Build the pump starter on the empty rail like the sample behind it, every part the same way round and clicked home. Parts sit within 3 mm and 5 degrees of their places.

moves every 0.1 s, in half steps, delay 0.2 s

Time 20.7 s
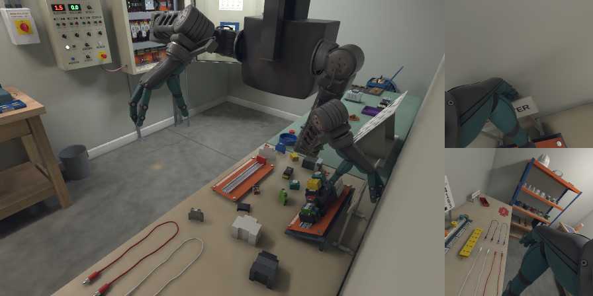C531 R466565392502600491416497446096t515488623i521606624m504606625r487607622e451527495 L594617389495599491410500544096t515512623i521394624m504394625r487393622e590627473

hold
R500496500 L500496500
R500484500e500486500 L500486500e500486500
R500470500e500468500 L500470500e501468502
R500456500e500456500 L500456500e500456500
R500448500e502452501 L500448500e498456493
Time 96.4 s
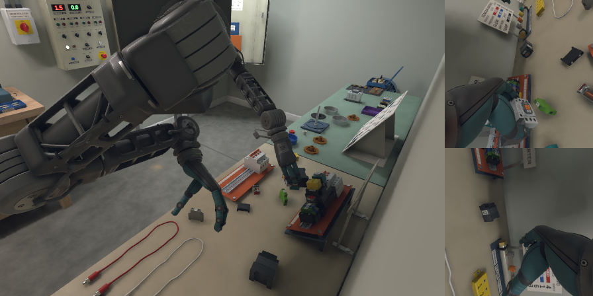C531 R488618362473572436594505465096t515488623i521606624m504606625r487607622e426561330 L563646438541591492515502599052t513487624i520420625m504419625r488419622e512556534

L464508459502564501500e555490468
L465510461500564500500e534512466
L467510464498564499500e527522464
L472510467498564499500e528524458
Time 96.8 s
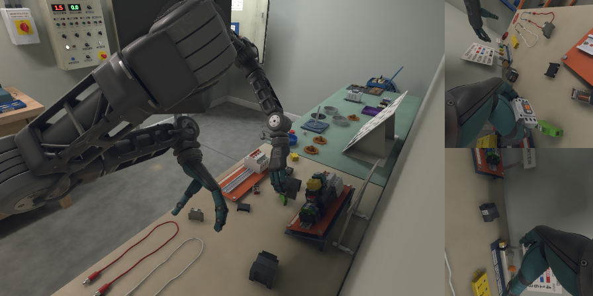C531 R488618362473572436594505466096t515488623i521606624m504606625r487607622e426561330 L555648429534591475557501582052t513487624i521420625m504419625r488419622e525553528

L477512471500564500500t503451482r500508499e532522451
L482514476501564498500e534520445
L487518480501562498500e535516443
L490522485500556500500e533516441
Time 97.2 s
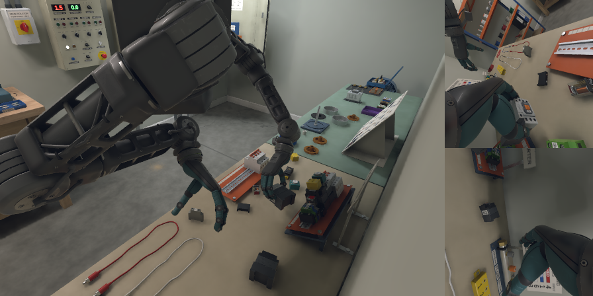C531 R488618362473572436594505465096t515488623i521606624m504606625r487607622e426561330 L548651422517590460591501542052t513487624i520420625m504419625r487419622e531558518

L495524488500546500500e527514447
L496526493501534498500e519514455
L497528497501520498500e509514469
L498526499e502514480
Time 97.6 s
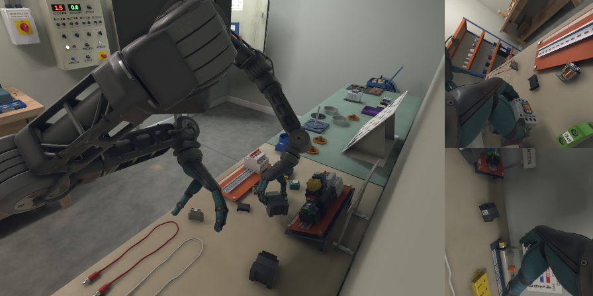C531 R488618362473572436594505465096t515488623i521606624m504606625r487607622e426561330 L547656419505590457599501514052t513487624i520420625m504419625r487419622e537561507

L500520500
L500512500500500500500t504451482
L500504500
hold
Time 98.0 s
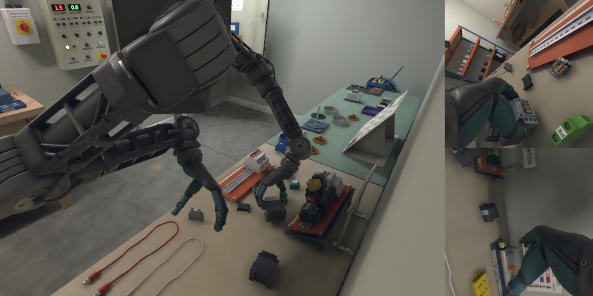C531 R488618362473572436594505465096t515488623i521606624m504606625r487607622e426561330 L546660419504590457599501511052t513487624i520420625m504419625r487419622e537564503

hold
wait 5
L498500499
hold
hold
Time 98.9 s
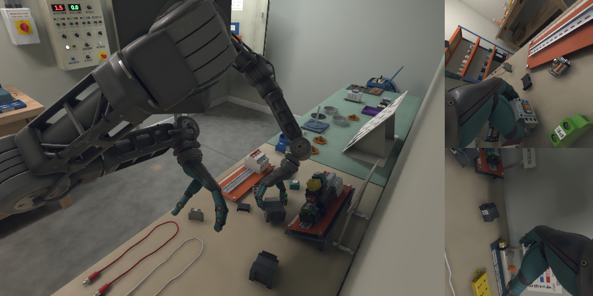C531 R488618362473572436594505465096t515488623i521606624m504606625r487607622e426561330 L546660419504590457599501511052t514487624i520420625m504419625r487419622e537564503

hold
L499502502
L499506504
L496514505500498500500t505451482
L496518505
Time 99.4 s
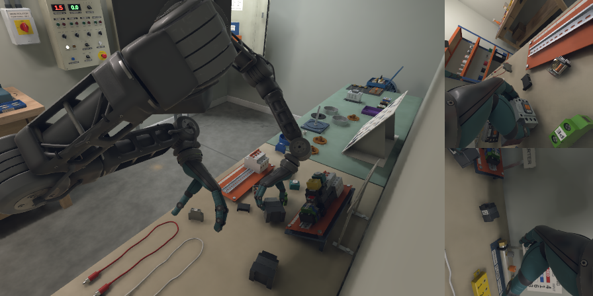C531 R488618362473572436594505465096t515488623i521606624m504606625r487607622e426561330 L546661419504590457599501511052t514487624i520420625m504419625r487419622e536564503

L497516503
L499512502
L499508502
L499506502
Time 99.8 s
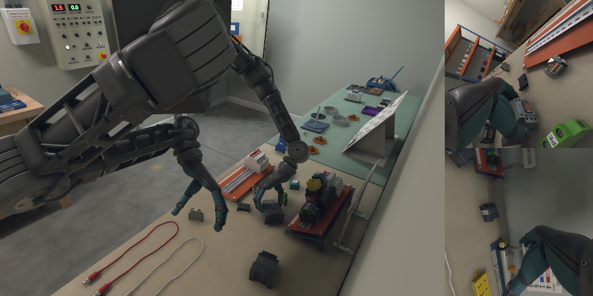C531 R488618362473572436594505465096t515488623i521606624m504606625r487607622e426561330 L545665420504590457599501512052t515487625i520420625m504419625r487419622e535566502

hold
L499502502500498500500
hold
hold
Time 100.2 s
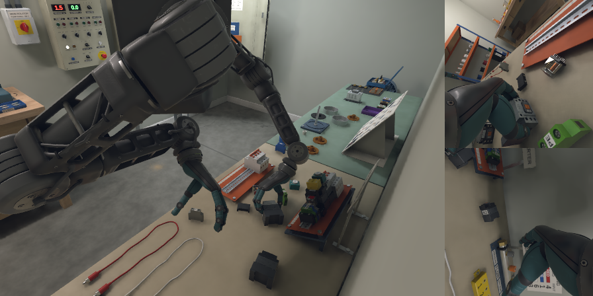C531 R488618362473572436594505465096t515488623i521606624m504606625r487607622e426561330 L545665420505590457599500512052t515487625i520420625m504419625r487419622e535566503

L502504501t502461489i500523496m501512498r500506499
Lt500486498i500508499m500504499r500502500
Lt500501500i500499500m500499500r500499500
Lt500503500i500497500m500497500r500497500
Lt500505500i500495500m500495500r500495500
Lt501517499i500484500m500483500r500484500
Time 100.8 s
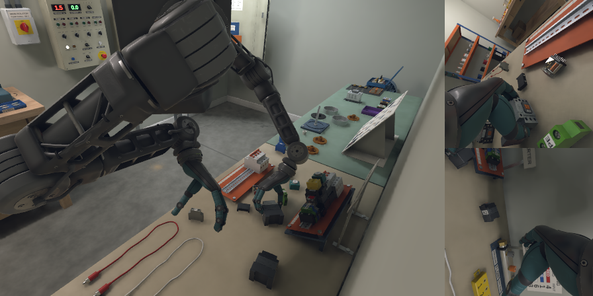C531 R488618362473572436594505465096t515488623i521606624m504606625r487607622e426561330 L545665420505590457599501512056t514489624i520418625m504418625r487418622e535566502

Lt501513499i500487500m500487500r500488500
Lt501506500i500495500m500495500r500495499
Li500503500m500503500
Lt500497501
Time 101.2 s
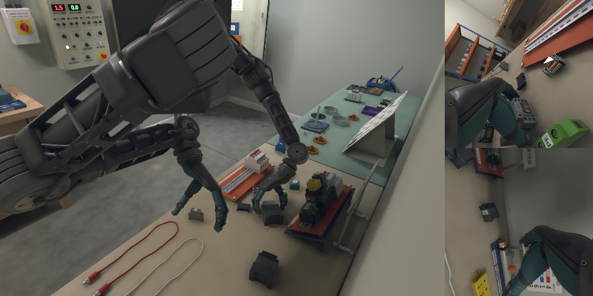C531 R488618362473572436594505465096t515488623i521606624m504606625r487607622e426561330 L545666420505590457599501512084t515503624i520404626m504403626r487404622e535567502

Lt500498500
L500496500i501500500
L500488500
L500476500
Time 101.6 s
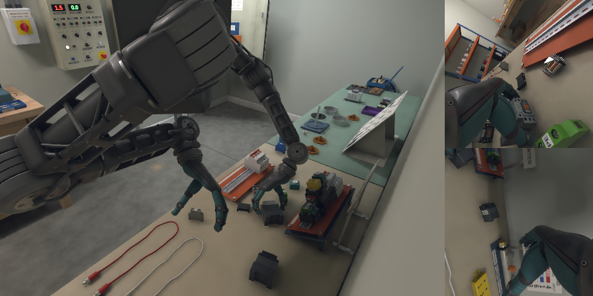C531 R488618362473572436594505465096t515488623i521606624m504606625r487607622e426561330 L545665420505590457599501512077t515500624i521407626m504407626r487406621e535566502

L500464500500498500500e509478519
L500456500504490501500
L500454500508480502500
L497464497511464505500
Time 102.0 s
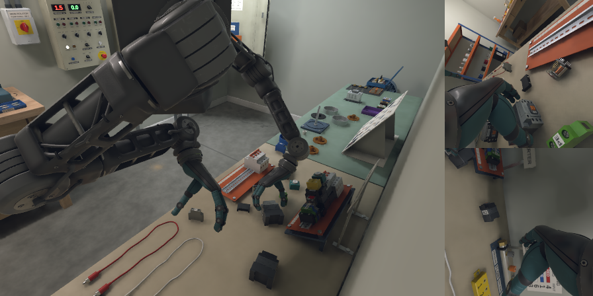C531 R488618362473572436594505465096t515488623i521606624m504606625r487607622e426561330 L546658420507591459599501517078t515500624i521407626m504407626r487406621e536562506

L497478495515450506500
L498488493518442509500e498482520
L500492494518438511500e502482515
L502494494517436513500
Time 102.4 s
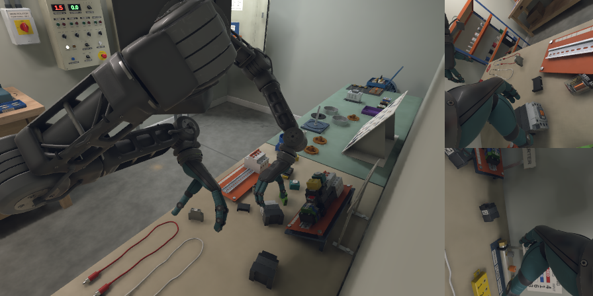C531 R488618362473572436594505465096t515488623i521606624m504606625r487607622e426561330 L545653420514596474586501551078t515500624i521407626m504407626r487406621e535559512

L500494494517436515500
L500494494514436516500
L504496493512436518500
L503498497509436519500e502490507
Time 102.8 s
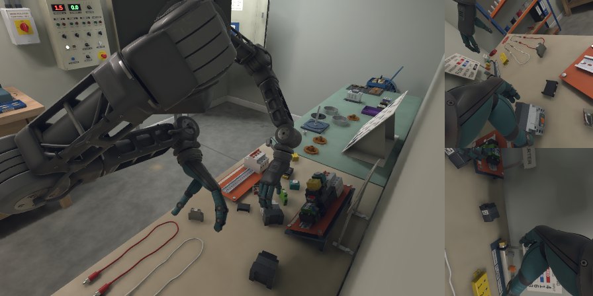C531 R488618362473572436594505465096t515488623i521606624m504606625r487607622e426561330 L546652419511599492554501584078t515500624i521407626m504407626r487406621e536556514

L502496494507436521500
L503496497504434522500
L503498497504434524500
L503498497500436523500
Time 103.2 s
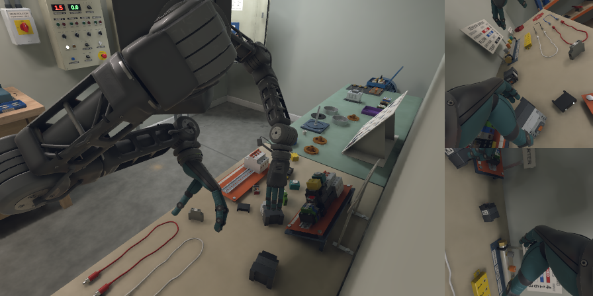C531 R488618362473572436594505465096t515488623i521606624m504606625r487607622e426561330 L546652418500600500515500599078t515500624i521407626m504407626r487406621e535555516

L503498497498436522500
L502500499494434521500
L502502501492434521500
L501502502491436518500
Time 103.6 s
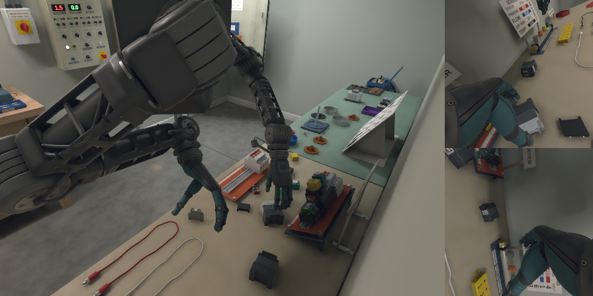C531 R488618362473572436594505465096t515488623i521606624m504606625r487607622e426561330 L546651418483598493463500593078t515500624i521407626m504407626r487406621e525562520

L502502501489436518500
L499502502487436517500
L498502501484436514500
L498504501482436512500
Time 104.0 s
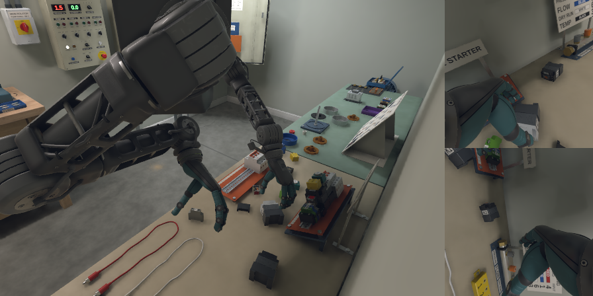C531 R488618362473572436594505465096t515488623i521606624m504606625r487607622e426561330 L546651417477595479429499571078t515500624i521407626m504407626r487406621e509572523

L498506501481436509500
L498506501479434507500
L496506501480436505500
L494506500481442503500
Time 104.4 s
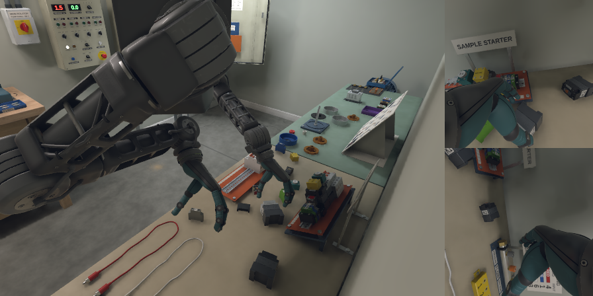C531 R488618362473572436594505465096t515488623i521606624m504606625r487607622e426561330 L546652417485589457405499531078t515500624i521407626m504407626r487406621e486581520

L494504498483450501500e398526442
L496504499487462501500
L499502498492476500500
L501502498
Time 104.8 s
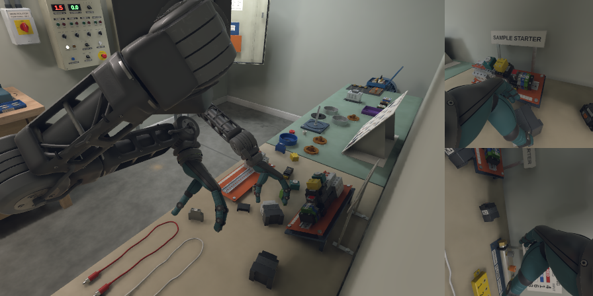C531 R488618362473572436594505465096t515488623i521606624m504606625r487607622e426561330 L546653417501583444400498495078t515500624i521407626m504407626r487406621e465587510

hold
L500500500501498498500
hold
L499500498500500500500
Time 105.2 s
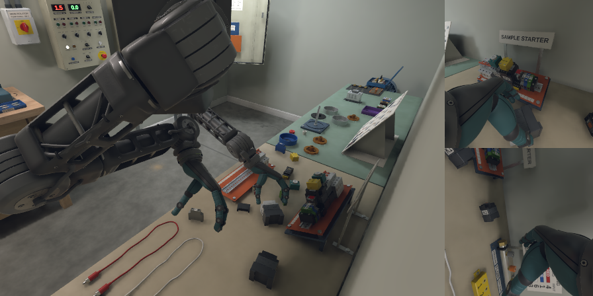C531 R488618362473572436594505465096t515488623i521606624m504606625r487607622e426561330 L546653417505582443401499489078t515500624i521407626m504407626r487406621e461588507

hold
hold
hold
hold
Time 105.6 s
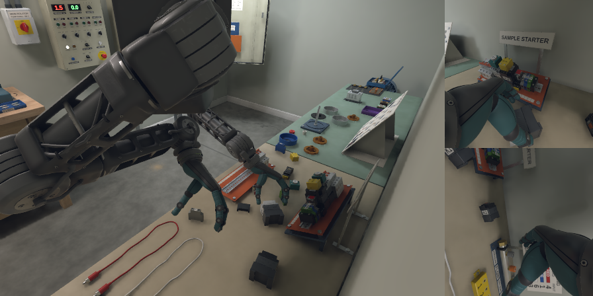C531 R488618362473572436594505465096t515488623i521606624m504606625r487607622e426561330 L546653417505582443401499490078t515500624i521407626m504407626r487406621e461588507

hold
L500506500500498500500
L501512498498496501500
L499524496498494501500
L499536496498494499500
L499538496498496499500
